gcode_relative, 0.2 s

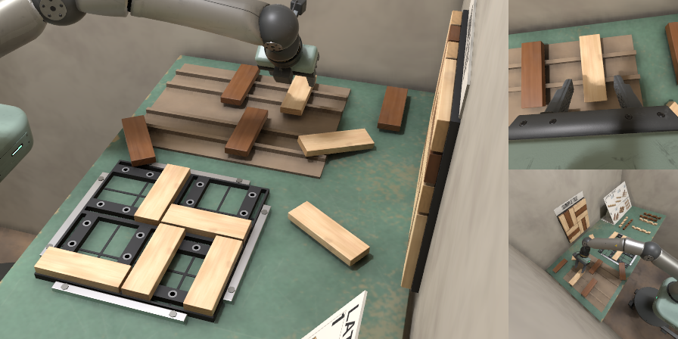R 706 315 92, 2 61 -79, 100 -3 0, 62. Camera 954 -769 765, -23 74 -64, 96 29 -1

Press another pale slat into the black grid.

G91 G1 X-0.5 Y2.2 Z-2.0 A0.2 B0.1 C0.9 S61.9
